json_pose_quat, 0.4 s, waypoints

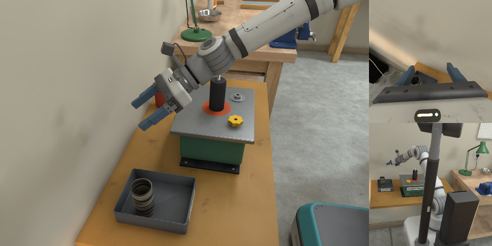R 873 210 259, 75 41 -53, 48 -88 -1, 84. Camera 680 694 632, 14 -77 -62, -99 -17 -1
{"arm": {"position": [0.873, 0.210, 0.259], "rotation": [0.123, -0.847, -0.214, -0.471], "gripper": 0.084}}

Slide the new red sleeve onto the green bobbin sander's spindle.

{"arm": {"position": [0.887, 0.055, 0.266], "rotation": [0.106, -0.854, -0.181, -0.475]}}
